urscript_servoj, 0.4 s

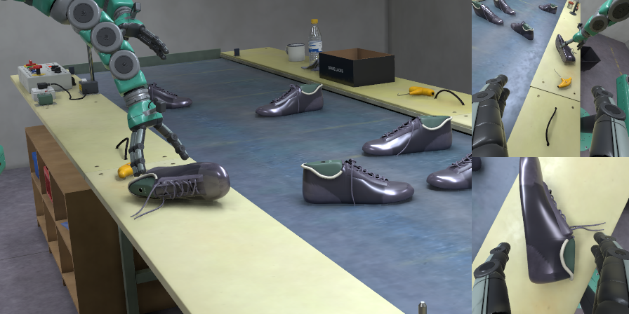R joints -3 7 -19 28 22 11 140, 602 -194 92, 28 -29 -91, -72 -69 0, 126, tips 0 -74 146, 12 75 146, -12 74 146. L joints 8 6 28 20 3 28 4, 567 290 296, 26 -78 -56, -88 -43 19, 126, tips 0 75 145, 12 -74 147, -12 -74 147. Camera 611 -1995 571, 9 96 -26, 99 -11 -6
servoj([-0.0466, 0.1262, -0.3239, 0.4885, 0.3897, 0.1923, 2.4428]) # right
rq_move(0) # right
set_thumb([0.000, -0.074, 0.146]) # right
set_index([0.012, 0.075, 0.146]) # right
set_middle([-0.012, 0.074, 0.146]) # right
servoj([0.1399, 0.1026, 0.4818, 0.3408, 0.0584, 0.4863, 0.0784]) # left
rq_move(0) # left
set_thumb([0.000, 0.075, 0.145]) # left
set_index([0.012, -0.074, 0.147]) # left
set_middle([-0.012, -0.074, 0.147]) # left

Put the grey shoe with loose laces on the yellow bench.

servoj([-0.0607, 0.0843, -0.3394, 0.4720, 0.4007, 0.2569, 2.4410]) # right
set_thumb([0.000, -0.075, 0.145]) # right
set_middle([-0.012, 0.074, 0.147]) # right
